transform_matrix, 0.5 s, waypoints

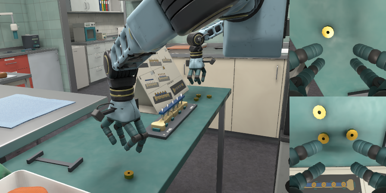R 319 -333 928, -6 0 -100, 1 100 0, 36, tips 19 -26 111, 19 26 111, -19 26 111, -19 -26 111. L 302 360 927, 0 1 -100, 97 -26 0, 36, tips 19 26 110, 19 -26 110, -19 -29 131, -19 28 131. Base. Camera -36 846 1239, 47 -84 -29, -88 -48 -5
right matrix: -0.998 0.008 -0.057 0.319 0.008 1.000 0.001 -0.333 0.057 0.000 -0.998 0.928; gripper: 0.036; thumb: 0.019 -0.026 0.111; index: 0.019 0.026 0.111; middle: -0.019 0.026 0.111; ring: -0.019 -0.026 0.111
left matrix: 0.257 0.966 0.003 0.302 0.966 -0.257 0.012 0.360 0.013 -0.001 -1.000 0.927; gripper: 0.036; thumb: 0.019 0.026 0.110; index: 0.019 -0.026 0.110; middle: -0.019 -0.029 0.131; ring: -0.019 0.028 0.131
base: 0.000 0.000 0.000

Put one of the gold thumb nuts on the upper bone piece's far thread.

right matrix: -0.948 0.317 -0.003 0.305 0.317 0.948 -0.002 -0.359 0.002 -0.003 -1.000 0.902; gripper: 0.037
left matrix: -0.029 1.000 -0.002 0.285 1.000 0.029 0.000 0.400 0.000 -0.002 -1.000 0.901; thumb: 0.019 0.025 0.110; index: 0.019 -0.027 0.111
base: 0.001 0.000 0.000
